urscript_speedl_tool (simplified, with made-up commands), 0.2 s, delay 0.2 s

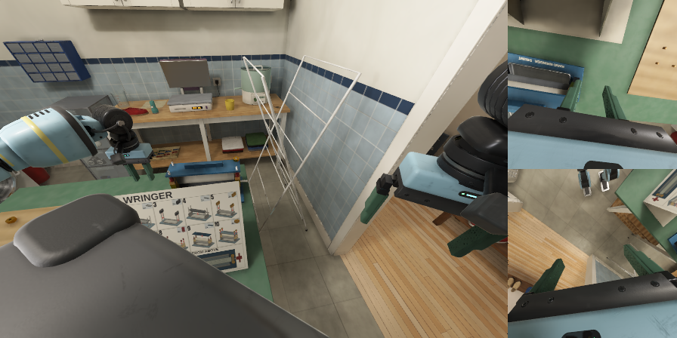R 247 247 144, 0 100 0, -89 0 46, 110. L -385 401 436, 0 100 -2, -100 -1 -8, 40. Base. Head 27 40. Camera 1440, 0 64 77, 100 0 0

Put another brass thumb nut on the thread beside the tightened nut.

right: speedl(in_tool([0.000, 0.000, 0.000, 0.00, 0.00, 0.00]), a=5)
right: rq_move(0)
left: speedl(in_tool([0.101, 0.218, 0.044, 0.02, -0.01, -0.34]), a=5)
left: rq_move(162)
set_base([0.000, 0.000, 0.00])
set_head([0.00, 0.00])
